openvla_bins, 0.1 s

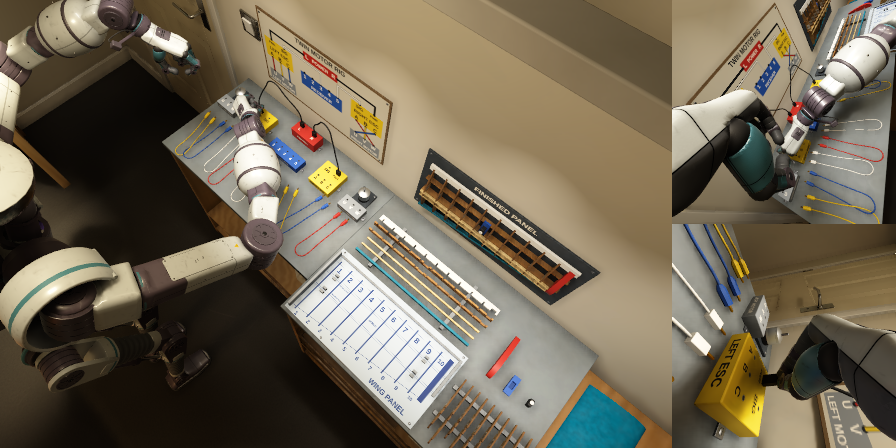R -294 -448 1729, 40 -31 86, -71 -70 7, 0, tips 19 52 152, 25 65 155, 9 54 85. L -483 -475 1432, 1 43 90, -100 1 1, 7, tips 24 -38 133, 27 -78 135, 8 -54 93. Base. Camera 1421, -1 -43 -90

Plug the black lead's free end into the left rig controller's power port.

128 127 127 128 128 128 0 128 128 128 128 128 128 128 128 127 128 128 128 128 128 128 16 128 128 128 128 128 128 128 128 128 128 128 128
